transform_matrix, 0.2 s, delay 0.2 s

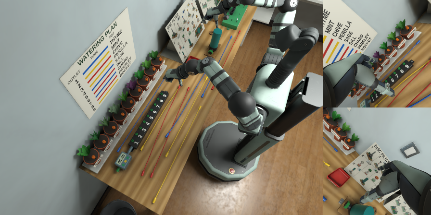R 484 -294 320, 0 1 -100, 100 0 0, 60, tips 13 -11 103, 13 88 104, 5 37 62, -8 34 55. L 505 163 285, 0 1 -100, -100 0 0, 61, tips 13 11 103, 13 -89 104, 5 -36 63, -9 -34 56. Base. Camera 258 747 1151, 23 -42 -88, -89 -46 -1
right matrix: 0.001 1.000 -0.003 0.484 1.000 -0.001 0.009 -0.294 0.009 -0.003 -1.000 0.320; gripper: 0.060; thumb: 0.013 -0.011 0.103; index: 0.013 0.088 0.104; middle: 0.005 0.037 0.062; ring: -0.008 0.034 0.055
left matrix: 0.000 -1.000 -0.003 0.505 -1.000 0.000 0.008 0.163 -0.008 0.003 -1.000 0.285; gripper: 0.061; thumb: 0.013 0.011 0.103; index: 0.013 -0.089 0.104; middle: 0.005 -0.036 0.063; ring: -0.009 -0.034 0.056
base: 0.000 0.000 0.000

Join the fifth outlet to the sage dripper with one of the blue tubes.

right matrix: 0.001 1.000 -0.002 0.483 1.000 -0.001 0.001 -0.286 0.001 -0.002 -1.000 0.323; thumb: 0.013 -0.010 0.103; index: 0.014 0.089 0.104; middle: 0.005 0.036 0.063
left matrix: 0.000 -1.000 -0.002 0.505 -1.000 0.000 0.000 0.170 0.000 0.002 -1.000 0.284; thumb: 0.013 0.010 0.103
base: -0.015 0.090 0.003
